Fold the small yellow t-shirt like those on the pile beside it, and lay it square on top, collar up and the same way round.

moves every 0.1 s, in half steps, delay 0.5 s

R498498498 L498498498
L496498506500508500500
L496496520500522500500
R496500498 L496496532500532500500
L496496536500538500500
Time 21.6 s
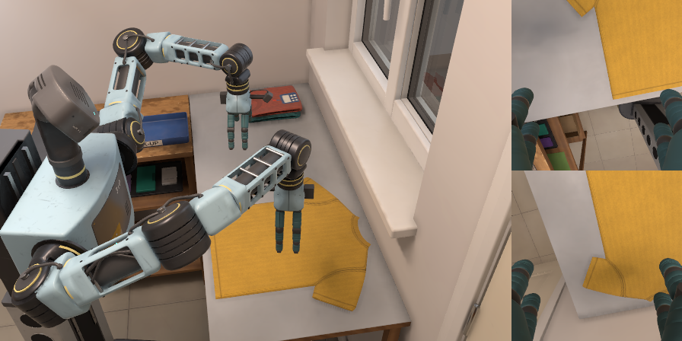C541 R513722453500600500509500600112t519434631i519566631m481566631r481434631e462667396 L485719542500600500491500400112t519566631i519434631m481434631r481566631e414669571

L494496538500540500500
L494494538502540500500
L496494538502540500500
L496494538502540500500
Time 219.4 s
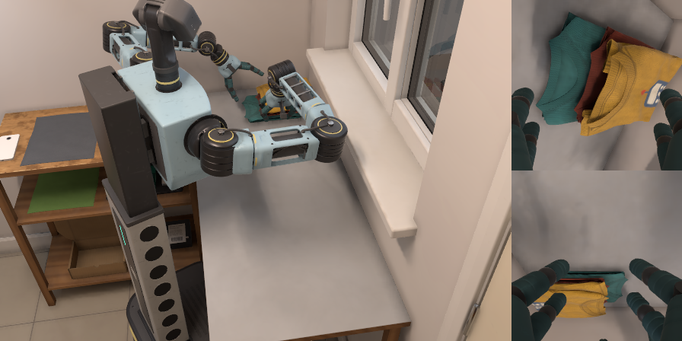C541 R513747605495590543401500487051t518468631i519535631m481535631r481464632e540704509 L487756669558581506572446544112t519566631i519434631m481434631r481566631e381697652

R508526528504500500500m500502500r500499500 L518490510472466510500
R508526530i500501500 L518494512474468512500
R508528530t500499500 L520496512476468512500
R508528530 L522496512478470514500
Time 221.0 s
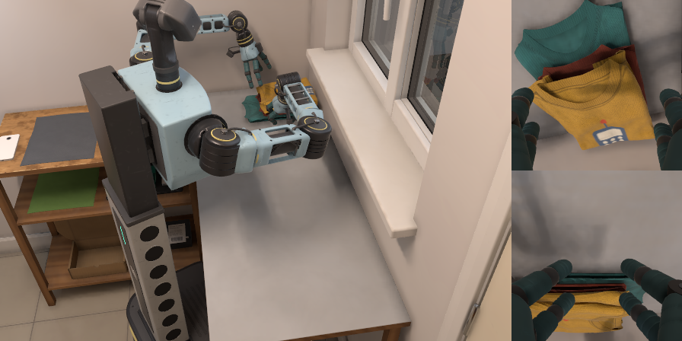C541 R519766627494588547401500487044t518470631i519530631m481530631r481470631e531713525 L501752678532594488524504597112t519566631i519434631m481434631r481566631e411698661

R504518520 L526508508488480510500
R502516518 L524508508488482510500
R502514518 L524508508490482508500
R502512516 L522508508490484508500
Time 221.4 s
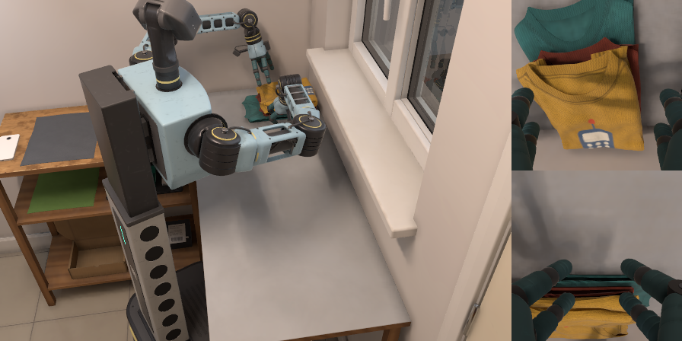C541 R520770632493588548401500486044t518470631i519530631m481530631r481470631e527715529 L506754680526595483509515598112t519566631i519434631m481434631r481566631e422698660

R502510514502500500500 L518508504492486508500
R500506508 L512504500
hold
L500498498500498500500
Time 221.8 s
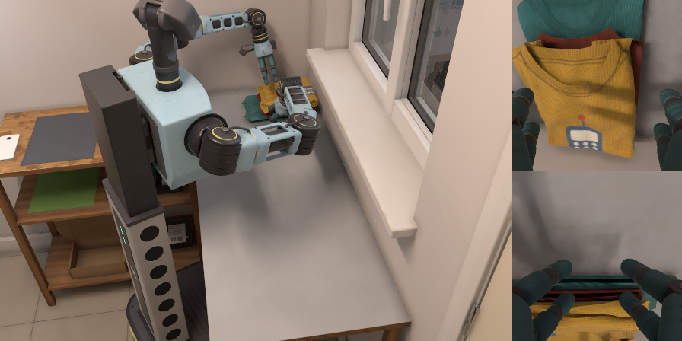C541 R520773636493587549401500487044t518470631i519530631m481530631r481470631e524716533 L511755682523595478496523597112t519566631i519434631m481434631r481566631e431699659

hold
hold
hold
R500500496 L500500496
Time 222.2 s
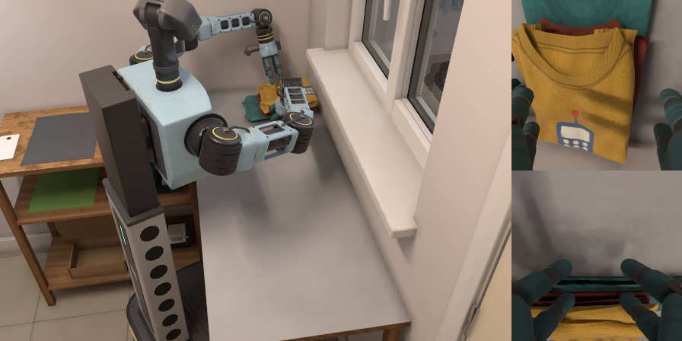C541 R521775639493587549401500487044t518470631i519530631m481530631r481470631e522717535 L514757683520595475488528595112t519566631i519434631m481434631r481566631e437700657

R500502496 L500504496
R500502498 L500508494500500502500
R500502498 L498512494
R498502498 L498512494498500502500
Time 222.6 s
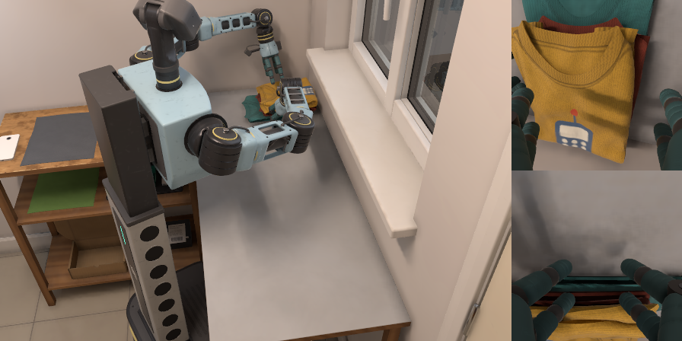C541 R521775639493587549401500487044t518470631i519530631m481530631r481470631e522717535 L514757683521595475487528595112t519566631i519434631m481434631r481566631e436700657

R498504498 L498512494
L500512494
R500502500 L500512496500502502500
R500502500 L500512496
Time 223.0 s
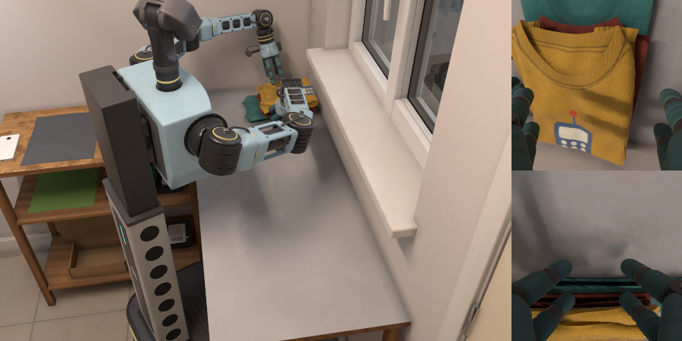C541 R521776639493587549401500487044t518470631i519530631m481530631r481470631e522717535 L514758683520595475487528595112t519566631i519434631m481434631r481566631e437700657

R498502500 L500512494498502502500
R498502500 L498512494
R498502500 L498512494
R498502500 L498512494500500502500
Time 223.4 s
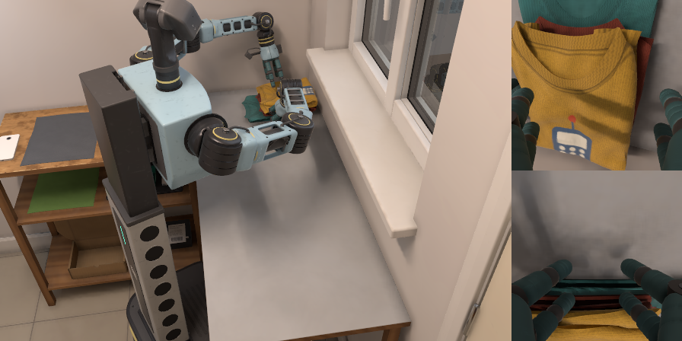C541 R521776639493587549401500487044t518470631i519530631m481530631r481470631e521717535 L514761683519595474487529595112t519566631i519434631m481434631r481566631e438701656

L500514494
R500502498 L500514494498500502500
R500502500 L500514494
R498502500 L500512494498500502500
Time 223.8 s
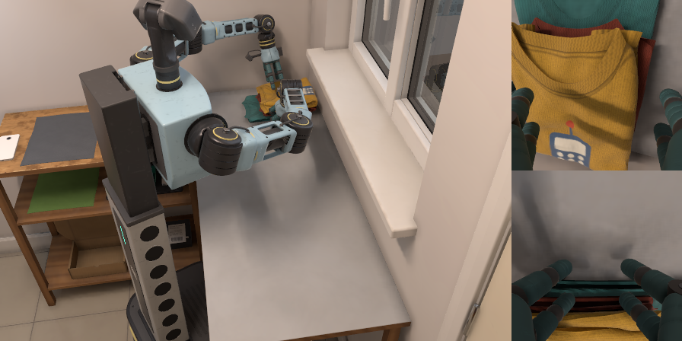C541 R521777639493587549401500487044t518470631i519530631m481530631r481470631e521718536 L514763682518595473488529595112t519566631i519434631m481434631r481566631e439702656

R498502500 L498512496
R498502500 L498512496
R498502500 L500512494498502502500
R498500502 L500512494
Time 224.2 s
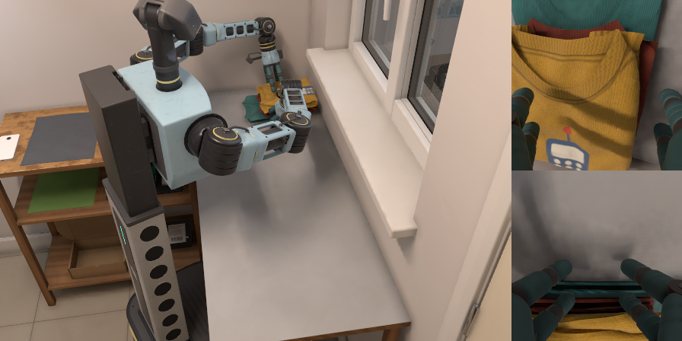C541 R521778640493587549401500487044t518470631i519530631m481530631r481470631e520718537 L514766682517594472488530594112t519566631i519434631m481434631r481566631e441704655

R498500502 L500512494
R498500502 L498512494500500502500
R498500500 L498510494500500502500
R498500500
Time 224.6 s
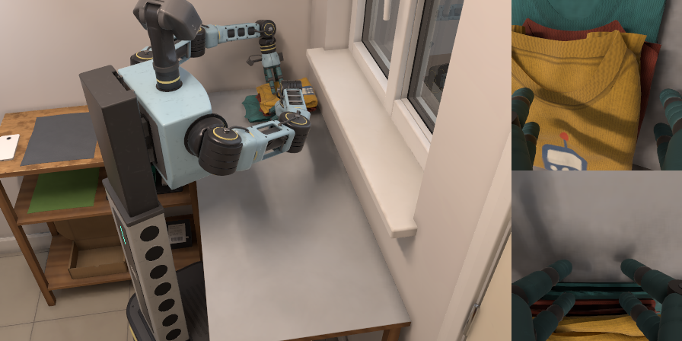C541 R521778640493587549401500487044t518470631i519530631m481530631r481470631e519718537 L514768682516594471487531594112t519566631i519434631m481434631r481566631e443705654

hold
hold
hold
hold
